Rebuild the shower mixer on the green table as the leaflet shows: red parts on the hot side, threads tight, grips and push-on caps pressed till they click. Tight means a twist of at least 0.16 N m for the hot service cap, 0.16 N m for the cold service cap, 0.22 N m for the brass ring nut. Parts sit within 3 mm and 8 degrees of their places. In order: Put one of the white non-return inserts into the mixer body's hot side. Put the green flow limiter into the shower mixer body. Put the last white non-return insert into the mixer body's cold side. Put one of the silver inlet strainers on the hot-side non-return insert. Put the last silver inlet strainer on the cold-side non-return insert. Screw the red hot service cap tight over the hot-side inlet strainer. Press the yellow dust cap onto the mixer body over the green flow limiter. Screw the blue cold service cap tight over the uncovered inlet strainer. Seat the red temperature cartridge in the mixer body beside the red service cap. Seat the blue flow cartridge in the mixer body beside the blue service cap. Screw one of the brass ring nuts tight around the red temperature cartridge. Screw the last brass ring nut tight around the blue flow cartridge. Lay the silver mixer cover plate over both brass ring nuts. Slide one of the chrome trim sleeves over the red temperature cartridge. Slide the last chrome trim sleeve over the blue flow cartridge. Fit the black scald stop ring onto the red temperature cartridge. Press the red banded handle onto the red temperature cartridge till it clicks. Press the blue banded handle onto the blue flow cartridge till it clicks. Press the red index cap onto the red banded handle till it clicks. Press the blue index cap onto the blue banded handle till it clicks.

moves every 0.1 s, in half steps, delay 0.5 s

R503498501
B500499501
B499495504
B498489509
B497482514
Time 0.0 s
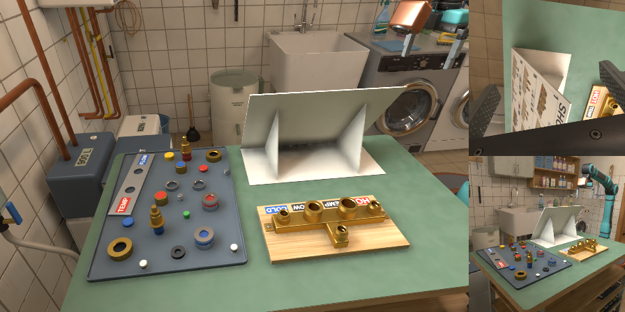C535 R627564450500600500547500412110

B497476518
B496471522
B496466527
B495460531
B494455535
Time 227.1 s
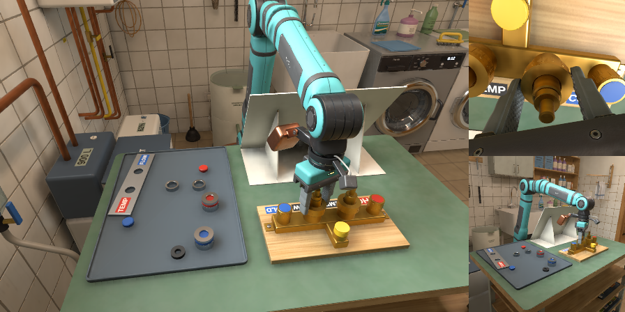C535 R546623373500600500410500457052

R500498500500494500500
R500496500500458500500
R500498500500414500500
R499496503500380500500
R499498503500368500500
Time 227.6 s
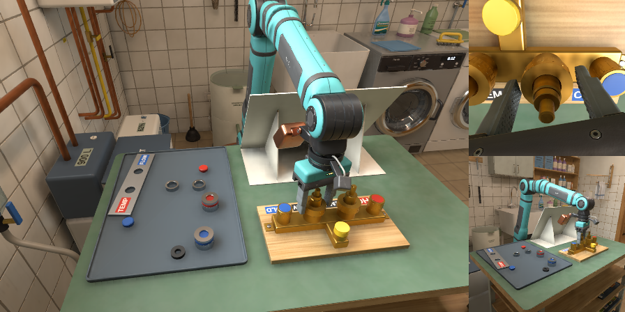C535 R546623373500600500407500463061

R499498503500368500500
R499498503500368500500
R501498502498368501500
R501496502498368501500
R501496502497368499500
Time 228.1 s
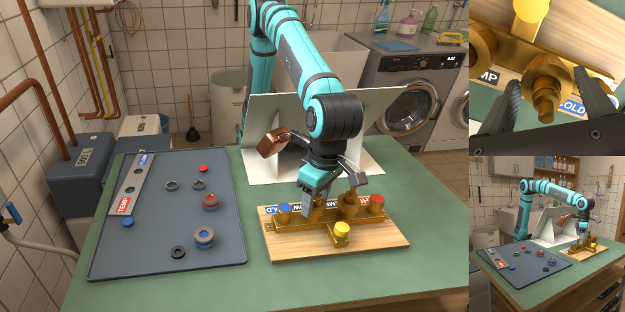C535 R546623373500600500437500422059

R499496503499368498500
R499498503500368500500
R499498503500368500500
R498498501500368500500
R498498501499368498500
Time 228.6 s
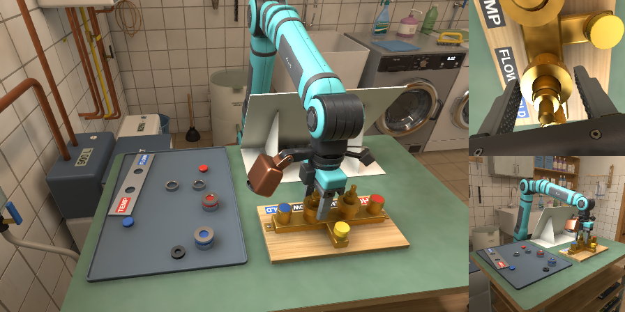C535 R547623373500600500534501406059

R498498501499368498500
R499498503499368498500
R499496503500368500500
R501496502500368500500
R501498502500368500500
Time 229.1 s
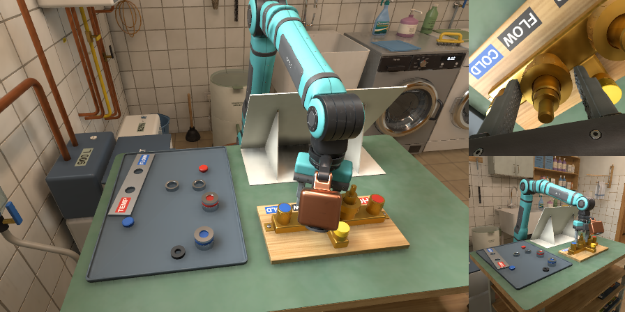C535 R546623373499600501598501479059

R500498500502366499500
R498498501502366499500
R498498501502368499500
R499498503500368500500
R499498503500368500500
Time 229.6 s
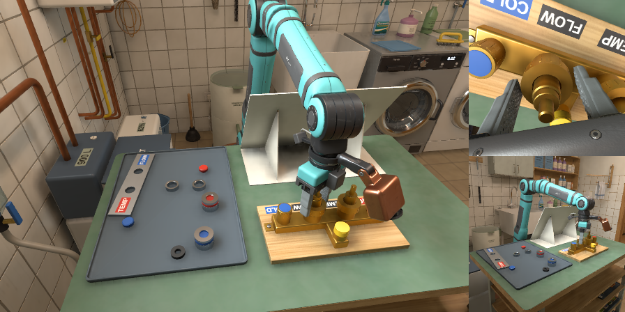C535 R547623373499600500569501572059

R501496502500368500500
R500498500502368499500
R500498500502368499500
R498498501501368502500
R499496503501384502500
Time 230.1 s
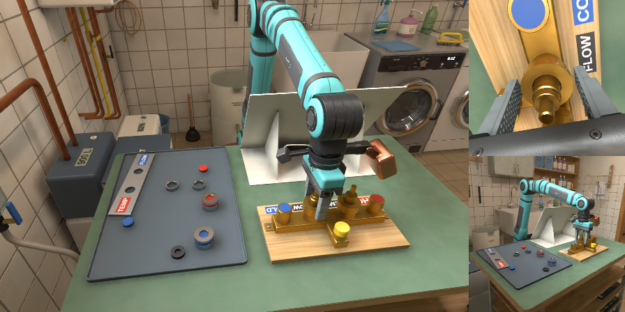C535 R546623373500600500474500597059

R499496503501426502500
R501498502500468500500
hold
hold
hold
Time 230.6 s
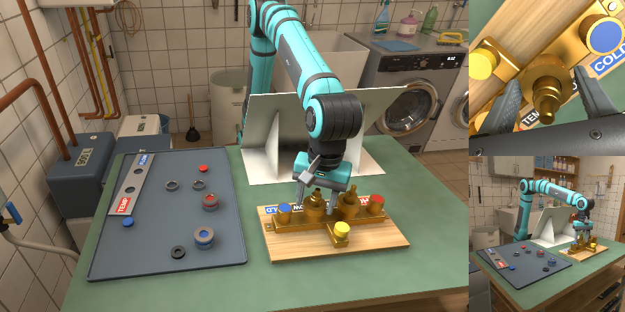C535 R546623373500600500404500529059

R499498503500500500483
hold
hold
hold
R499496503500518500500
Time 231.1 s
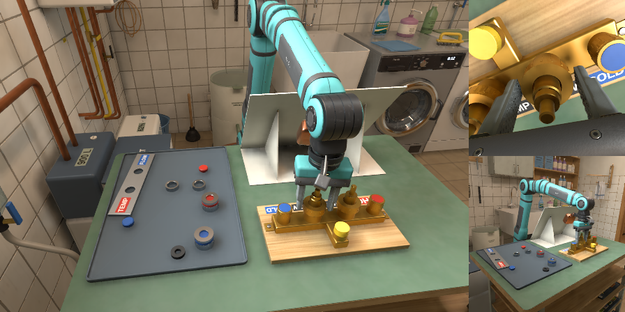C535 R547623373500600500400500506059

R499496503500560500500
R499498503500602500500
R499498503500626500500
R499498503500630500500
R499498503500632500500
R501498502500632500500
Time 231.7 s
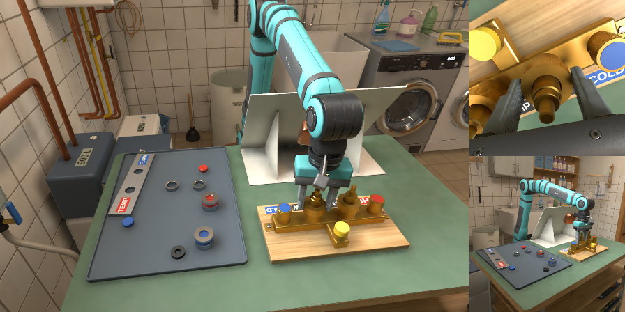C535 R546623373500600500401500512052

R501498502500632500500
R501498502500632500500
R501498502500632500500
R501498502500632500500
R501498502500632500500
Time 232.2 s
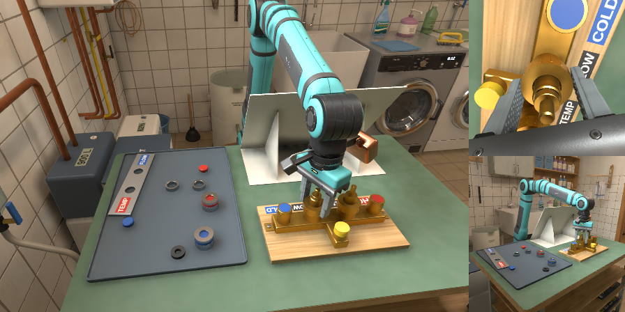C535 R546623373500600500452500588052

R501498502500632500500
R501498502500632500500
R501498502500632500500
R501498502500632500500
R500498500500634500500
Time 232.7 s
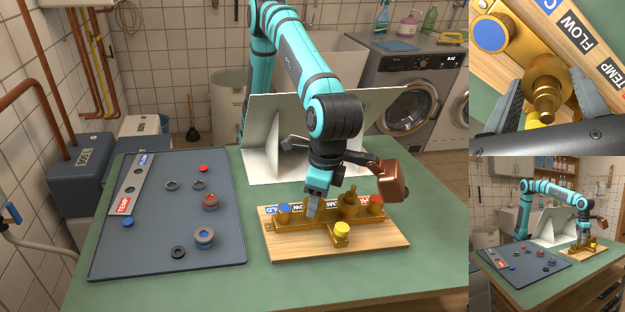C535 R546624373500600500540500592052

R500498500498634501500
R500498500498632501500
R500498500498632501500
R499498503500632500500
R499498503500632500500
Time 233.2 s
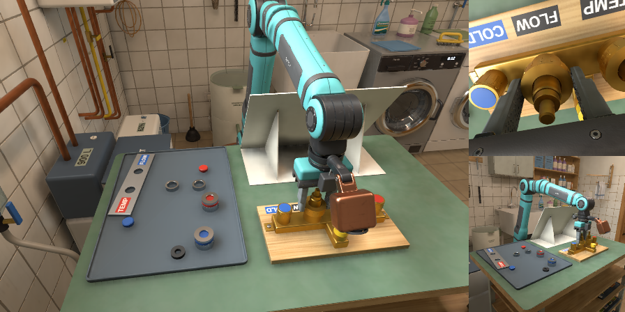C535 R546624373500600500600500504052

R499498503500632500500
R499498503500632500500
R499498503500632500500
R499498503500632500500
R499498503500632500500
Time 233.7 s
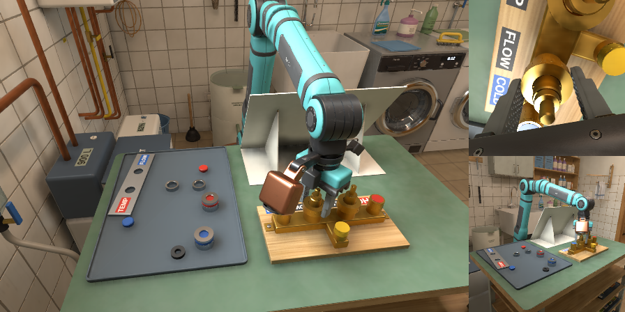C535 R547624373500600500555500417052

R499498503500632500500
R499498503500632500500
R499498503500600500500
R499496503500556500500
hold
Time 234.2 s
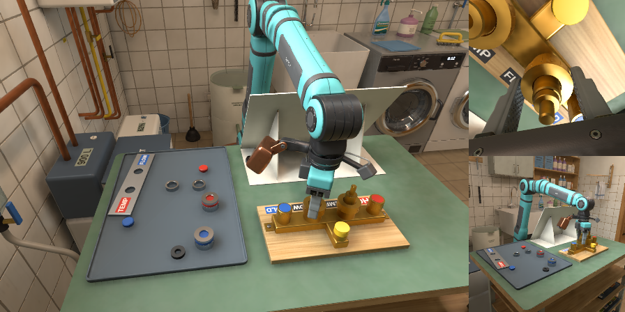C535 R547624373500600500468500405052

hold
hold
R499496503500500500510
R499496503500500500507
hold
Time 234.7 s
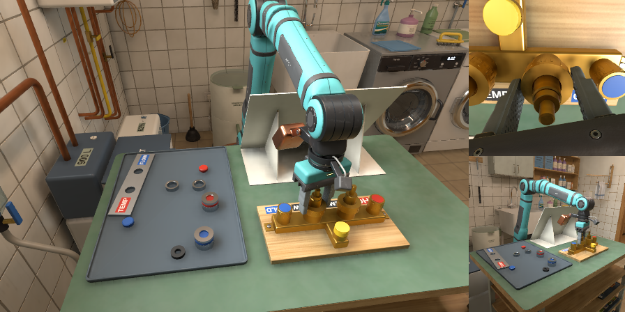C535 R546624373500600500407500462052

hold
R500500500500486500500
R500498500500444500500
R501498502500402500500
R499496503500376500500
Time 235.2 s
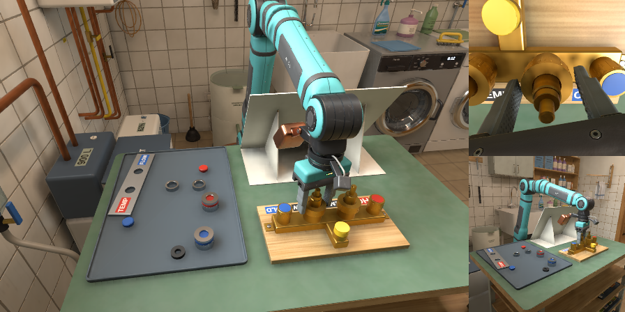C535 R546624373500600500407500463059

R499498503500370500500
R499498503500368500500
R499498503498366501500
R499498503498366501500
R499496503498368501500
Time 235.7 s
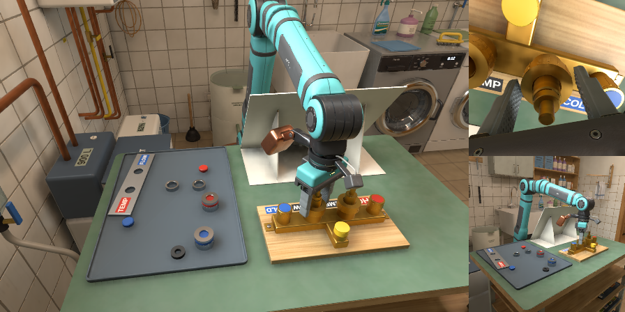C535 R547624373500600500427500432059

R500498500500368500500
R500498500500368500500
R501498502500368500500
R499496503499368498500
R499496503499368498500
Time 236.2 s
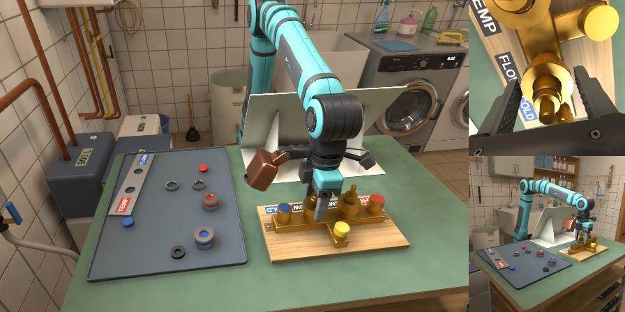C535 R546624373500600500510500401059

R498498501499368498500
R499498503500368500500
R499498503500368500500
R499496503500368500500
R498498501499368498500
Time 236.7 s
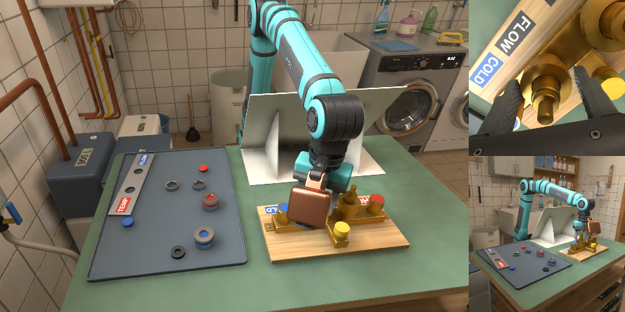C535 R547624373500600501594500466059

R500498500501368497500
R500498500502368499500
R501498502500368500500
R499498503500368500500
R499496503500368500500
